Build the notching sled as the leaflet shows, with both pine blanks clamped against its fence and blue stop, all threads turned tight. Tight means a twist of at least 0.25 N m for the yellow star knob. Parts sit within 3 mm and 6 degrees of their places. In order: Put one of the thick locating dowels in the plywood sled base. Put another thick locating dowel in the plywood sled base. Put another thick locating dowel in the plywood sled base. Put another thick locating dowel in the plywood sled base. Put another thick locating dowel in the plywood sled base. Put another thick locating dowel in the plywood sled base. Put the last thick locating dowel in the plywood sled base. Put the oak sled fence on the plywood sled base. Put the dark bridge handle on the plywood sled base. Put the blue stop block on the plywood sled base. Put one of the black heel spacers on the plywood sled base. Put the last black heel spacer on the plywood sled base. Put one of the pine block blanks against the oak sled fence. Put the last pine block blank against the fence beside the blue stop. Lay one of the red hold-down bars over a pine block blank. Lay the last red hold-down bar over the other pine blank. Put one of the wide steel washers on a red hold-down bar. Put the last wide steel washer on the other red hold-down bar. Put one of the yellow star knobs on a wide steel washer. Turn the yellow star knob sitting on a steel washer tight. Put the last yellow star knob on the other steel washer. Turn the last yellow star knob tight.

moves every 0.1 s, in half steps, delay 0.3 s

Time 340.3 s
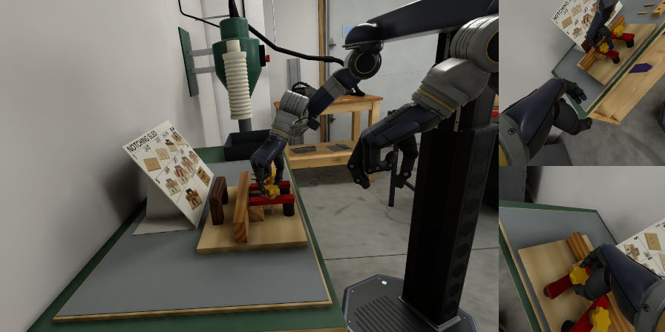C520 R503574415500600500415500448020t510522624i516569626m507545563r490543556l478541551e538549503 L550550358500600500594500466038t515480624i524427625m507427625r490460566l479461560e627552335

R502498504500496500500t512520495
R502498504
hold
hold
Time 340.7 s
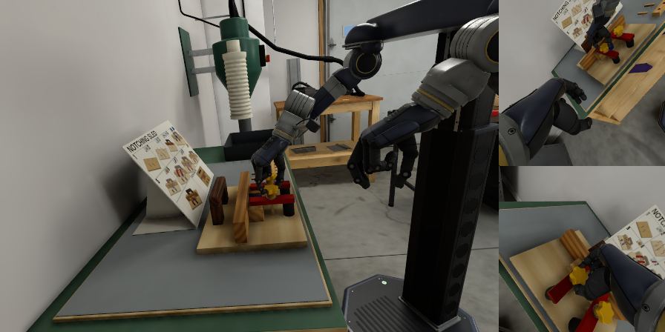C520 R503574415500600500408500461020t510522624i516569626m507545563r490543556l478541551e537549499 L550550358500600500594500466038t515480624i524427625m507427625r490460566l479461560e627552335

hold
R502498502500516500500t511522494
R502498502500528500500t512523494i502479494
R502498502500532500500
R502498502500532500500e492496476
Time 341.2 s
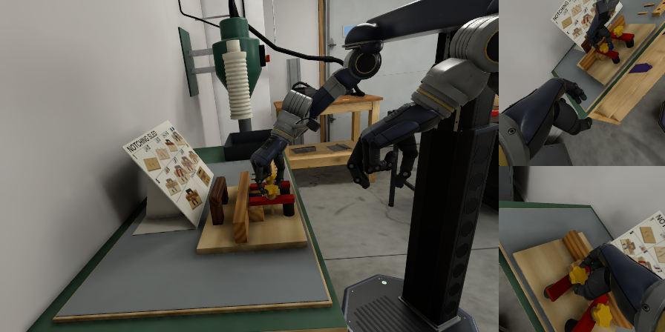C520 R503574415500600500411500454020t513522624i516569626m507545563r490543556l478541551e538549501 L550550358500600500594500466038t515480624i524427625m507427625r490460566l479461560e627552335

R502498502500520500500
R502498502500508500500
Rt515524493i501479493
hold
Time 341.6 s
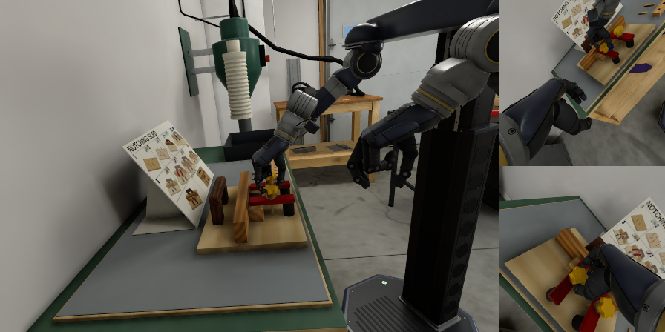C520 R503574415500600499403500474020t511522624i517569626m507545563r490543556l478541551e537550496 L550550358500600500594500466038t515480624i524427625m507427625r490460566l479461560e627552335

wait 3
R502496504
hold
hold
R502496504500516500500
R502496504500528500500
R502496502500530500500
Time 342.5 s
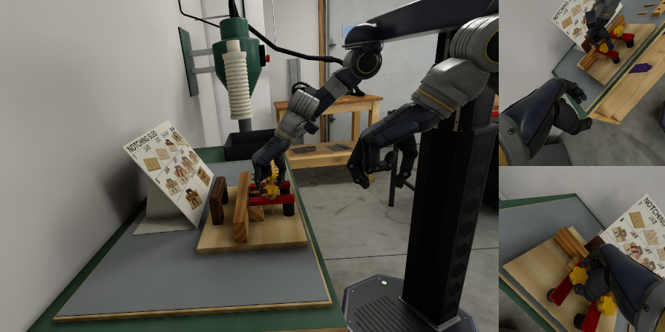C520 R503574415500600499403500476020t511522624i516570626m507545563r490543556l478541551e537549496 L550550358500600500594500466038t515480624i524427625m507427625r490460566l479461560e627552335

R502496502500528500500
R502496504500520500500
hold
hold
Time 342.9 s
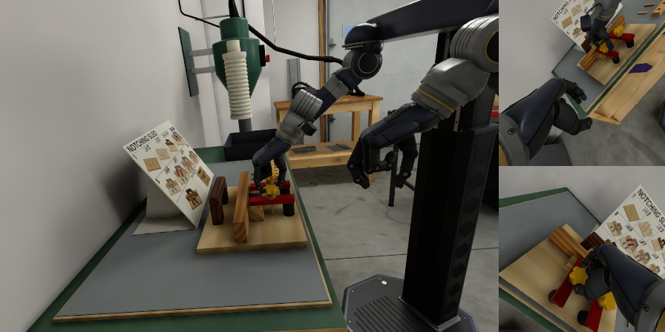C520 R503574415500600499401500490020t511522624i516570626m507545563r490543556l478541551e536550492 L550550358500600500594500466038t515480624i524427625m507427625r490460566l479461560e627552335

R502496504500514500500
R502496504500522500500
R502496504500524500500
R502496504500522500500
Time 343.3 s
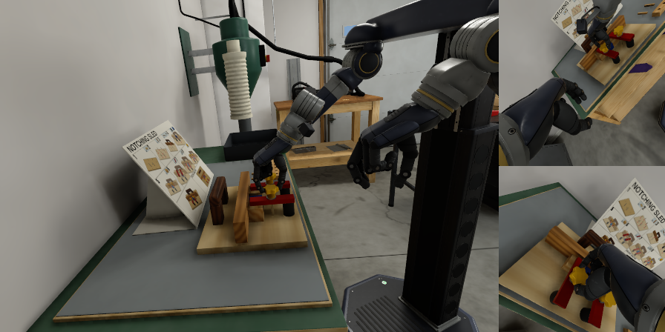C520 R503574415500600499400500496020t510522624i517570626m507545563r490543556l478541551e536550490 L550550358500600500594500466038t515480624i524427625m507427625r490460566l479461560e627552335

R502496504502516500500
hold
R502496506500506500500
hold
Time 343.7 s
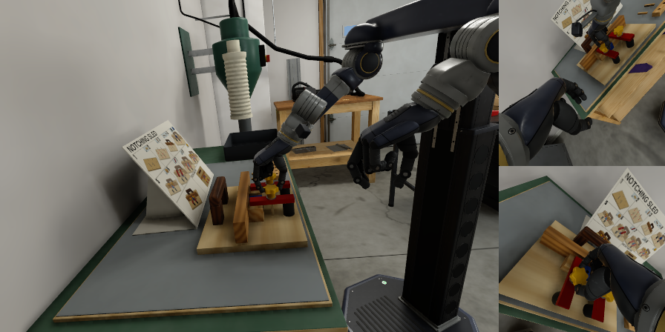C520 R503574415500600499401500511020t508522624i517569626m507545563r490543556l478541551e536550486 L550550358500600500594500466038t515480624i524427625m507427625r490460566l479461560e627552335

Rt513518497i501484496
R502496504500504500500t505506500i500494499
R502494502500502500500t500499500i500501500
R502490500t500498500i499502500
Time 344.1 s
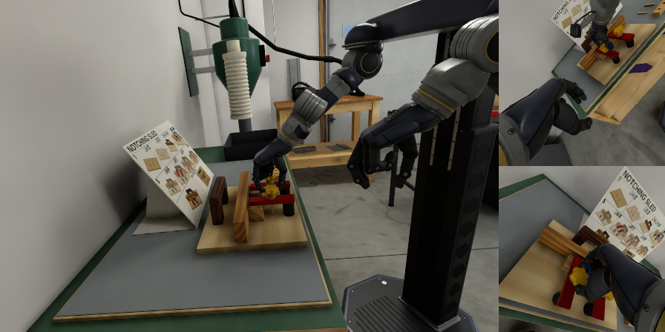C520 R503574415500600500401500512020t508522624i517569626m507545563r490543556l478541551e536550486 L550550358500600500594500466038t515480624i524427625m507427625r490460566l479461560e627552335

R502482502t501497500i499503500
R502472504500498498500t501496500i500503500e486482496
R502464508500494498500t504494500i499507500m500499505r500500503l500499502
R502464522500486500500t505496500i498506499m500499506r500499504l500498505
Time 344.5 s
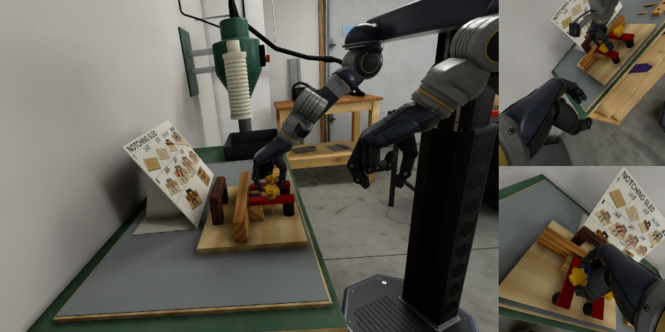C520 R503573415499600500401499512024t507520624i518572626m507545563r490543556l478541551e536549485 L550550358500600500594500466038t515480624i524427625m507427625r490460566l479461560e627552335

R504468536500474500500t505498500m500500506r500498507l500499504
R505478554500460500500m500500506r500499504
R505490568500450500500t502500500i499500500m500500505r500501503l500500502e523514598
R503500574500446500500m500500504r500500502e537516604
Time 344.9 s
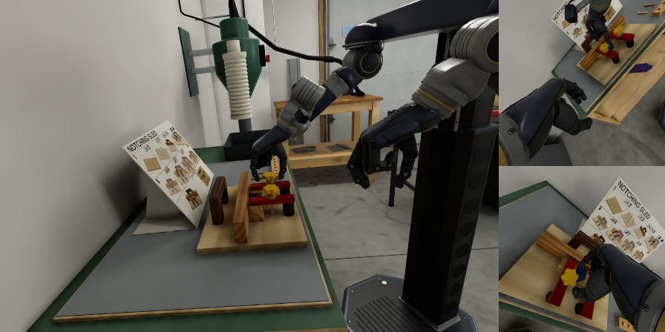C520 R503566418500600500400500504032t512514624i516579625m507544568r490542559l478540555e534546487 L550550358500600500594500466038t515480624i524427625m507427625r490460566l479461560e627552335

R503504570500448500500r500500502e549518594
R505508554500458500500l501500502e547514572
R506512538500470500500r500500501
R504512522500482500500r500499501
